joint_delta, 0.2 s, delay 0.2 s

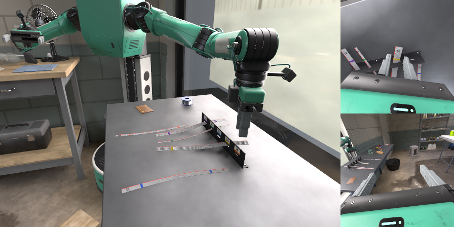R joints 53 56 -61 137 22 -27 -135, 512 -65 1110, 60 79 -10, 80 -60 9, 110. L joints 41 70 -20 47 -116 96 79, 481 840 918, -1 -1 -100, 93 38 -1, 30. Torso joints 637. Camera 983 912 1173, -79 -46 -41, -50 87 -1

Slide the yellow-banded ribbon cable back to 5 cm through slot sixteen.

R500501500500500500500500 L478489498471506457477500
